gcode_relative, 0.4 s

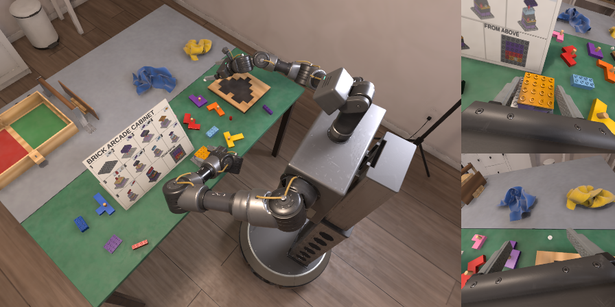R 743 -320 134, 81 11 -57, 14 -99 0, 110. L 521 74 61, 82 -11 -56, -13 -99 0, 71. Base. Camera 67 609 1297, 25 -43 -87, -84 -55 3

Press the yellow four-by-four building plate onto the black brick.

T2 G91 G1 X-0.2 Y-0.5 Z9.6 A0.0 B0.0 C0.0 S68.9
